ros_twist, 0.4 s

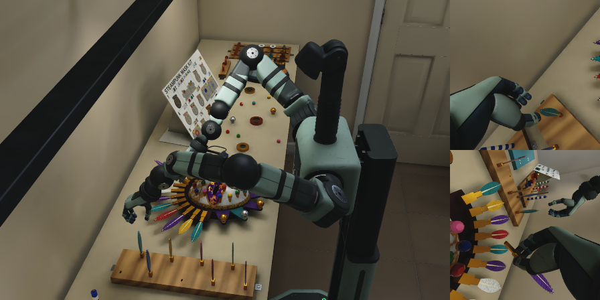R 517 -114 164, 49 -12 -86, 35 93 7, 4, tips 12 31 104, 20 48 105, 5 48 105, -9 35 47. L 615 125 204, -4 1 -100, -99 16 4, 27, tips 13 -20 105, 18 -59 106, 3 -59 105, -11 -59 102. Base. Camera 314 1204 1249, 3 -81 -59, -100 -2 -1

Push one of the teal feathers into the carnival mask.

right_twist: {linear: {x: 0.082, y: -0.209, z: -0.068}, angular: {x: 0.31, y: 0.79, z: -0.22}}
right_gripper: {position: 0.000}
right_thumb: {thumb_x: 0.000, thumb_y: 0.000, thumb_z: 0.000}
right_index: {index_x: 0.000, index_y: 0.000, index_z: 0.000}
right_middle: {middle_x: 0.000, middle_y: 0.000, middle_z: 0.000}
right_ring: {ring_x: 0.000, ring_y: 0.000, ring_z: 0.000}
left_twist: {linear: {x: 0.018, y: 0.016, z: -0.106}, angular: {x: -0.01, y: -0.08, z: 0.02}}
left_gripper: {position: 0.027}
left_thumb: {thumb_x: 0.000, thumb_y: 0.000, thumb_z: 0.000}
left_index: {index_x: 0.000, index_y: 0.000, index_z: 0.000}
left_middle: {middle_x: 0.000, middle_y: 0.000, middle_z: 0.000}
left_ring: {ring_x: 0.000, ring_y: 0.000, ring_z: 0.000}
cmd_vel: {linear: {x: 0.000, y: 0.000}, angular: {z: 0.000}}
